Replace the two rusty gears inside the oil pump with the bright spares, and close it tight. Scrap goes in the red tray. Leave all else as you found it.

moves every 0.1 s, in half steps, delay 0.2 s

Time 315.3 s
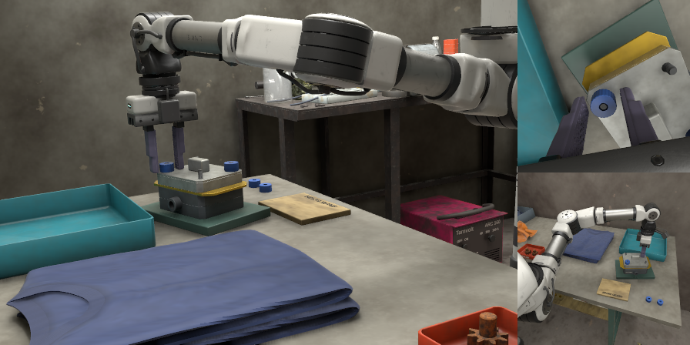C513 R459560535500600500584500554034e525509474

R500500500501388498500
R500500500500388500500
R500498500500388500500
R500500500500388500500
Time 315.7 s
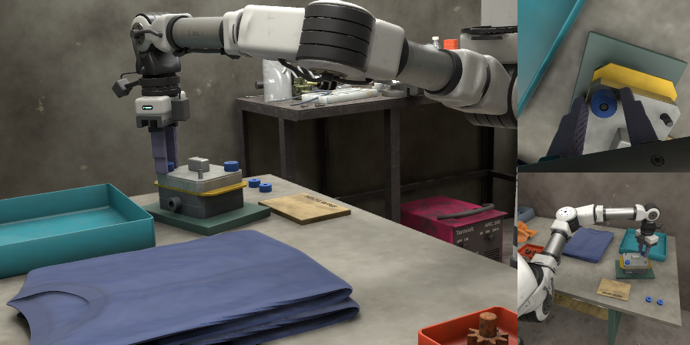C513 R459560535500600500517500599034e526505475

R500500500502388501500e501502498
R500500500502388501500
R500500500501388498500e498508499
R500500500501396498500e497510498
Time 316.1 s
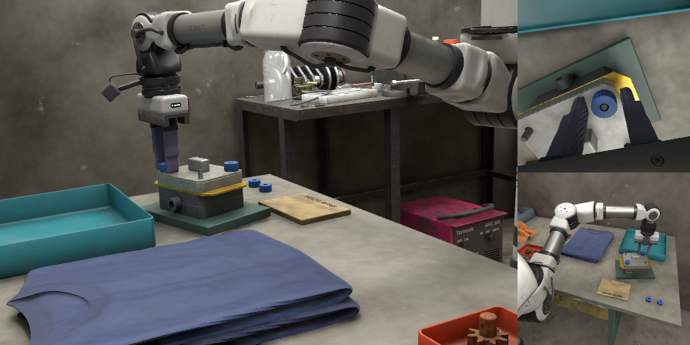C513 R459560535500600500438500579034e527502475

R500502500500434500500
R500500500500474500500
hold
R500500500500500500466
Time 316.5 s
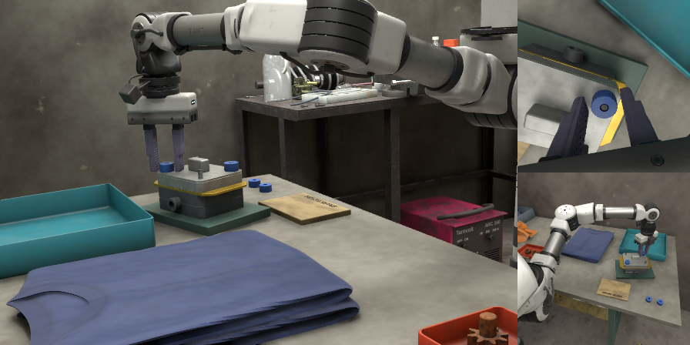C513 R459560535500600500402500521034e527503475

hold
hold
hold
hold
hold
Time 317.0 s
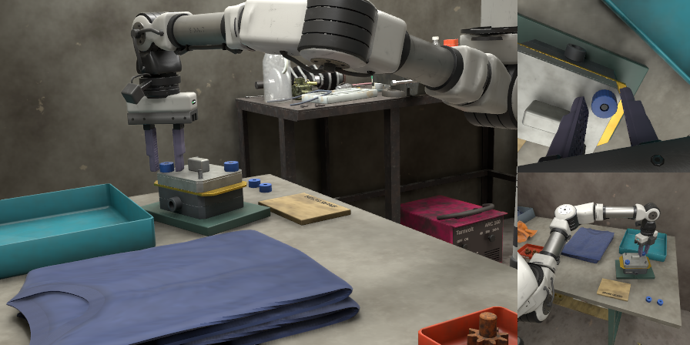C513 R459560535500600500402500519030e527503475

R500500500500508500500
R500500500500548500500
R500500500500588500500
R501500498500608500500
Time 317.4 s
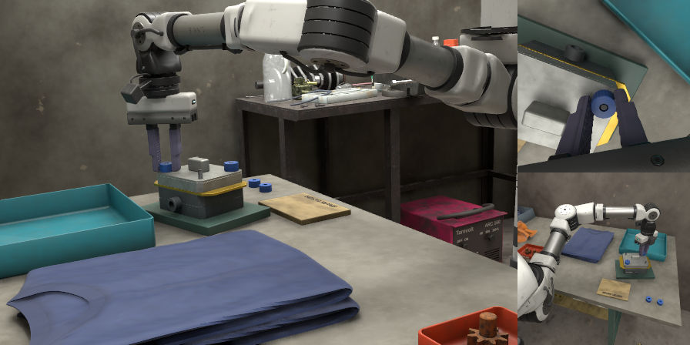C513 R458560535500600500402500521023e527503475

R501500498499612502500
R501500498499612502500
R501500498499612502500
R501500498499612502500
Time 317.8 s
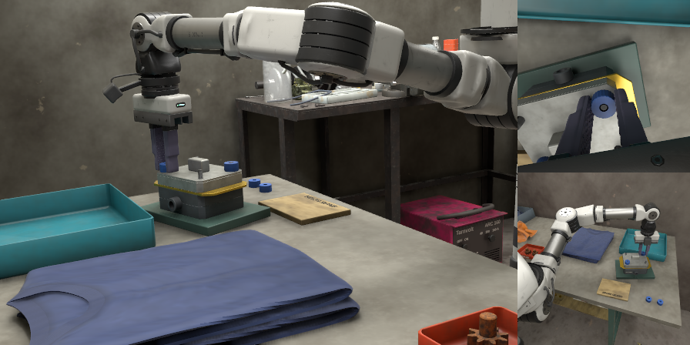C513 R458560535500600500441500581023e526507474

R501500498499612502500
R501500498498612499500
R501500498498612499500
R501500498499612502500
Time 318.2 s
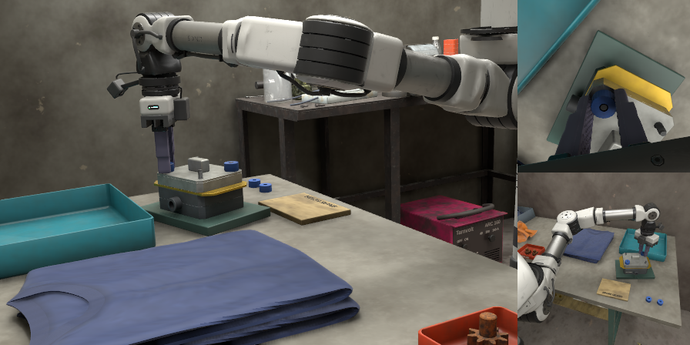C513 R458560535500600500520500598023e525510474

R501500498499612502500
R501500498499612502500e497518498
R501500498497612501500
R501500498497612501500
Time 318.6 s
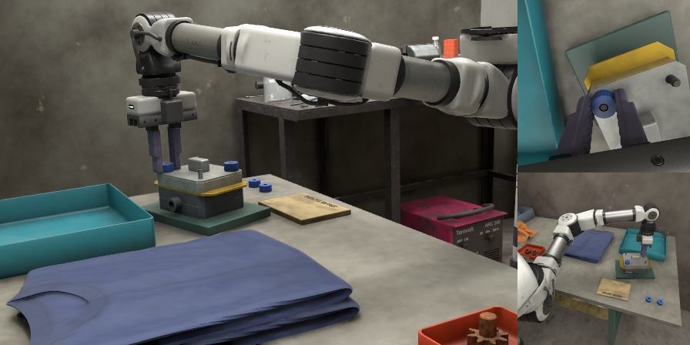C513 R458560535500600501586500551023e524514474

R501500498499612502500
R501500498499612502500
R501500498499612502500
R501500498499612502500
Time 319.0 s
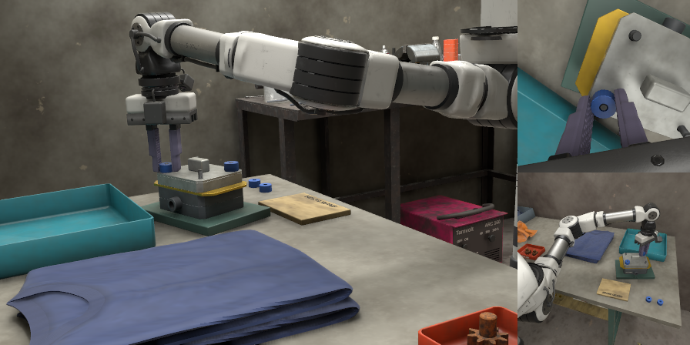C513 R459560535500600500596500471023e523517474

R501500498499612502500
R501500498499614502500e504490498
R501500498499614502500
R501500498499612502500
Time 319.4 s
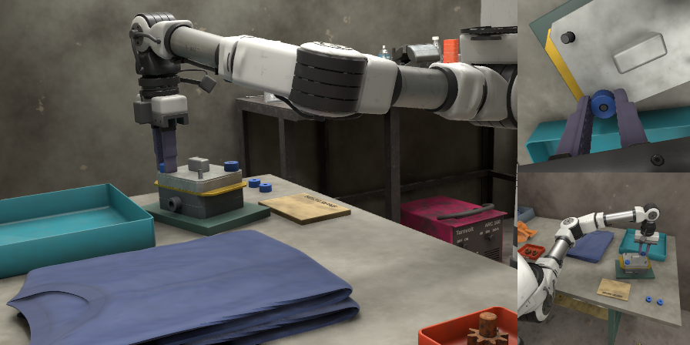C513 R459560535500600500543500410023e523519474

R501500498499604502500
R501500498500568500500
hold
R498500499
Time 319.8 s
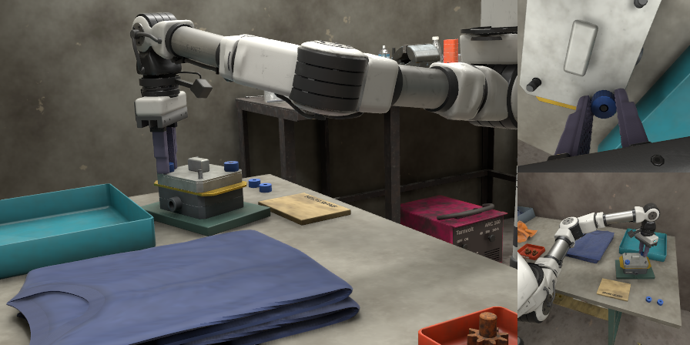C513 R459560535500600500464500407024e523518474

hold
R498500499500502500510
hold
hold
